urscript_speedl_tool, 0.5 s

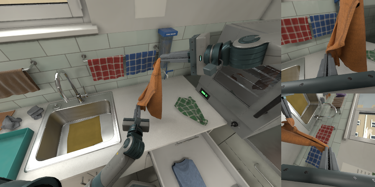R 100 223 440, -72 36 60, -28 -93 21, 3. L -16 527 409, 5 24 97, 100 0 -5, 2. Base. Head 8 45. Camera 1628, 0 71 71, 100 0 0

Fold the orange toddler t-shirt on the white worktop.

speedl(in_tool([-0.029, -0.012, -0.012, 0.03, -0.02, -0.01]), a=5) # right
rq_move(244) # right
speedl(in_tool([0.035, -0.044, -0.026, -0.26, -0.09, 0.07]), a=5) # left
rq_move(255) # left
set_base([0.000, 0.000, 0.000])
set_head([0.00, 0.00])
